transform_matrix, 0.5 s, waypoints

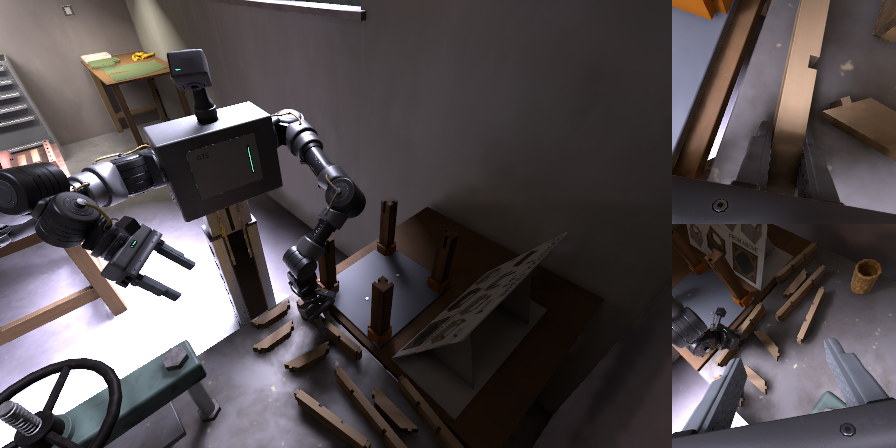R 555 -251 1315, 39 55 -73, 82 -58 0, 70. L 542 77 836, 48 10 -87, 20 -98 0, 20. Base. Camera 1107 -238 1801, -65 42 -63, 57 82 -4
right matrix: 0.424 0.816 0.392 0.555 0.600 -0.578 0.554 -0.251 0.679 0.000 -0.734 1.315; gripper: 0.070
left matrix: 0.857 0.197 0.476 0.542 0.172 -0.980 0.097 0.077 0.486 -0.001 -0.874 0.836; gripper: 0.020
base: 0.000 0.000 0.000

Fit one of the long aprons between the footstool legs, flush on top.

right matrix: 0.424 0.816 0.392 0.555 0.600 -0.578 0.554 -0.250 0.679 0.000 -0.735 1.315
left matrix: 0.821 -0.343 0.456 0.584 -0.300 -0.939 -0.167 0.108 0.486 0.000 -0.874 1.032; gripper: 0.000
